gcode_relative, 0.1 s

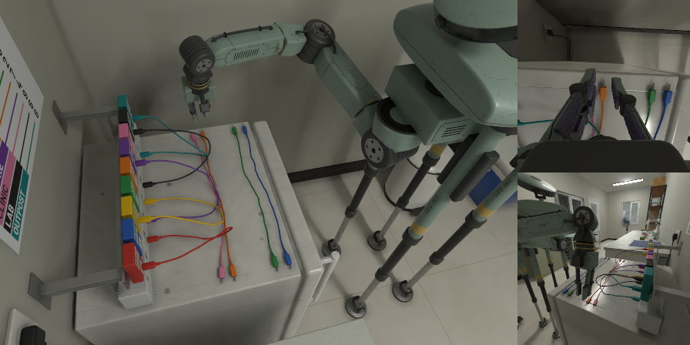R 688 -299 78, 1 -26 -97, -100 -4 0, 22. Base. Camera 761 526 821, -20 -59 -78, -96 26 5

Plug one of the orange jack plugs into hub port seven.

G91 G1 X0.1 Y-0.6 Z-0.9 A0.1 B0.1 C-0.4 S22.1
